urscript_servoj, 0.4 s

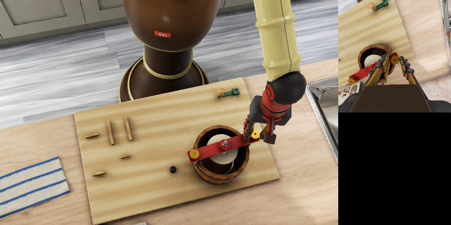R joints -31 26 28 75 0 50 -152, 591 340 1125, 0 0 -100, -6 100 0, 33. Torso joints 410. Base. Camera 1034 135 2141, -41 -4 -91, -18 98 4
servoj([-0.5429, 0.4520, 0.4957, 1.3170, 0.0039, 0.8690, -2.6586])
rq_move(192)
set_torso([0.410])
set_base([0.000, 0.000, 0.0000])

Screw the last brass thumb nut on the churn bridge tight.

servoj([-0.5455, 0.4501, 0.4974, 1.3191, -0.0005, 0.8639, -2.9274])
rq_move(217)
set_base([0.000, 0.000, 0.0001])
